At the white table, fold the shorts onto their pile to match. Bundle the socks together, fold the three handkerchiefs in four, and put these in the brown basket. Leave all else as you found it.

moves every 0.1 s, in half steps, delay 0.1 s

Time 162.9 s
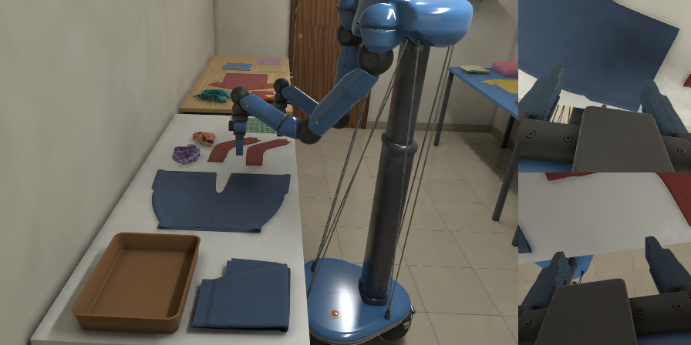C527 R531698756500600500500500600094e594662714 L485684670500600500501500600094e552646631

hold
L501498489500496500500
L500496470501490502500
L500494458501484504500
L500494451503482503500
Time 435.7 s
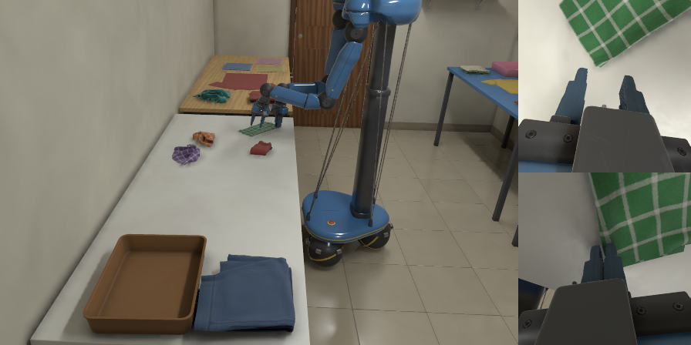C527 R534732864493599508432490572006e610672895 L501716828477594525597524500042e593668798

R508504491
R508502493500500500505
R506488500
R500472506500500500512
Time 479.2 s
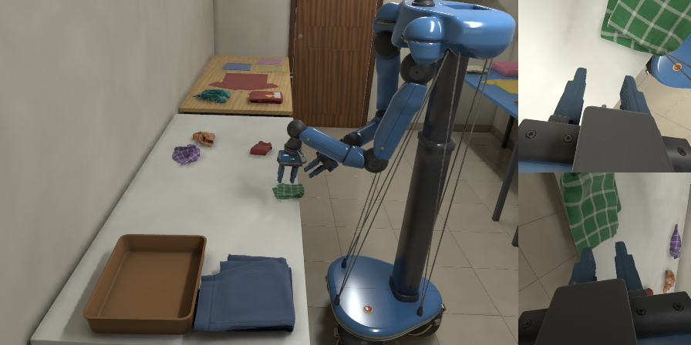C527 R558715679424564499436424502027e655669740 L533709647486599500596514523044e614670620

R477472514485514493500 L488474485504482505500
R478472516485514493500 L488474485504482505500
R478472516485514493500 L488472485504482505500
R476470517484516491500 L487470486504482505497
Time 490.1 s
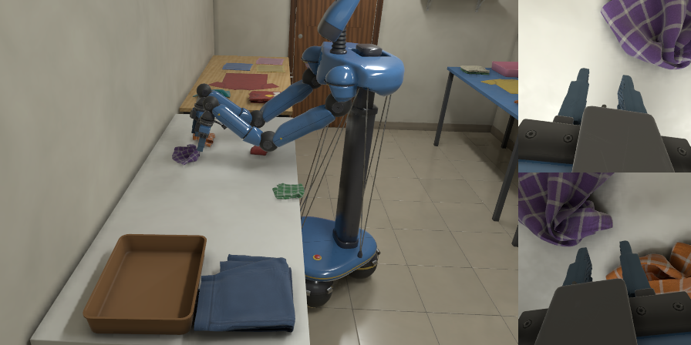C527 R422713781479597489453500588037e502697800 L434713736476597500503500600038e517695722

R452502485498498505500 L484502497
R445504483498498505500 L482504498
R442510480496498506500 L480504498500502500500
R442514480496498508500 L480502498
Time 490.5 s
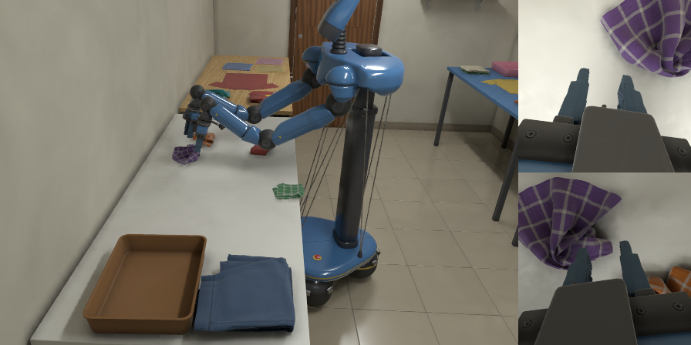C527 R411714777476596486451500587037e498690799 L431714735476597500503500600038e515693722

R450522483498498505500 L480502498
R459530486 L482502498
R466534488 L485500499
R471530491 L487502498500502500500
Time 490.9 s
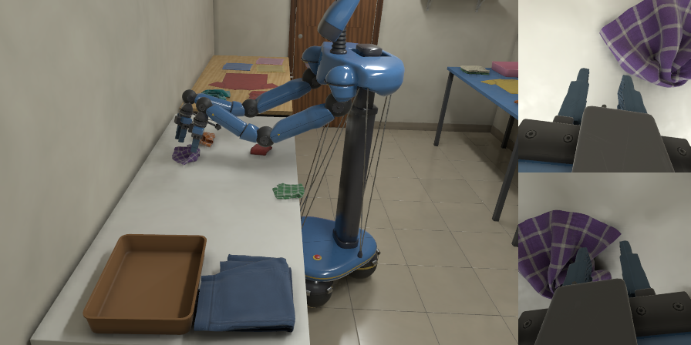C527 R401720774474595485450500587037e494681798 L426714735476597501503500600038e513689722

R484518495
hold
hold
hold
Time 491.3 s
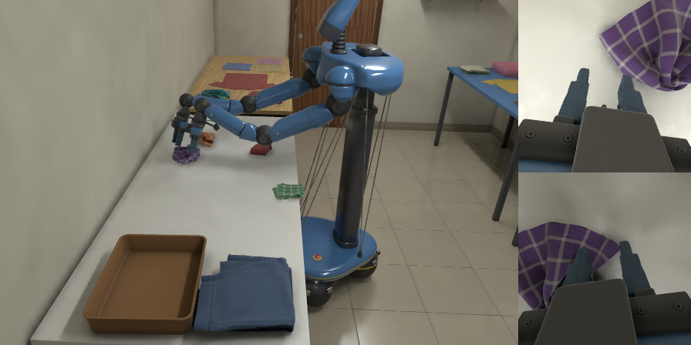C527 R398723773473595485450500587037e491676798 L425714735476597501504500600038e512688721

hold
hold
R500508500
R499516498
R499522498
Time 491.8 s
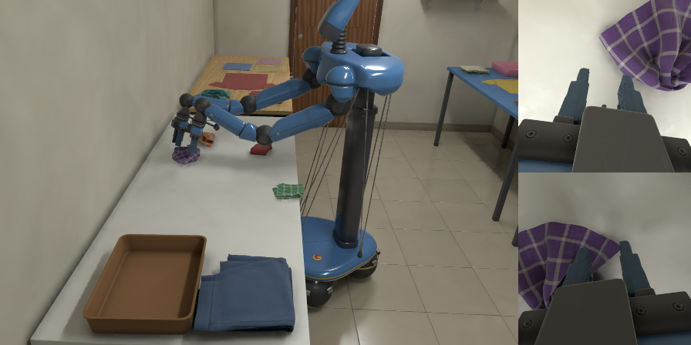C527 R398724773473595485450500587037e492676798 L425714735476597501504500600038e512688721

R499524498
R499528498
R499528496
R499522496
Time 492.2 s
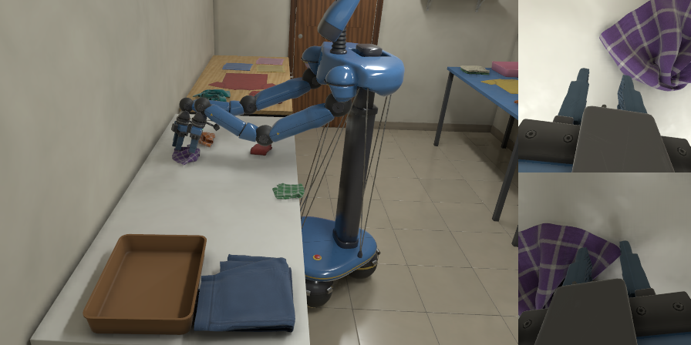C527 R398729772473595485450500587037e492676798 L425714735476597501504500600038e512688721

R499518498
hold
hold
R500504500500500500493 L498500501
